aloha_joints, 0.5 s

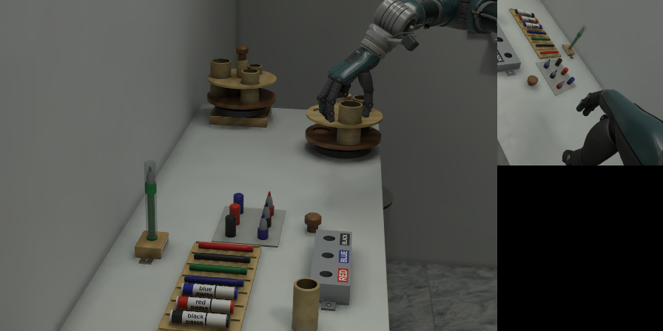R joints 91 56 -86 129 -110 64 -141, 457 -69 192, 1 -2 -100, 79 62 -1, 68, tips 16 5 124, 24 88 125, 7 88 125, -10 40 66, -21 39 59. Torso joints 716. Base. Camera 117 1599 723, 30 -88 -36, -95 -33 2
[1.583, 0.982, -1.504, 2.250, -1.923, 1.125, -2.460, 0.71, 0.016, 0.005, 0.124, 0.024, 0.088, 0.125, 0.007, 0.088, 0.125, -0.010, 0.040, 0.066, -0.021, 0.039, 0.059, 0.716, 0.000, 0.000, 0.000]

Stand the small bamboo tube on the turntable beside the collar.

[1.581, 0.989, -1.504, 2.245, -1.919, 1.118, -2.471, 0.72, 0.016, 0.004, 0.124, 0.024, 0.088, 0.125, 0.007, 0.089, 0.125, -0.010, 0.040, 0.066, -0.021, 0.039, 0.060, 0.716, -0.071, 0.108, 0.151]
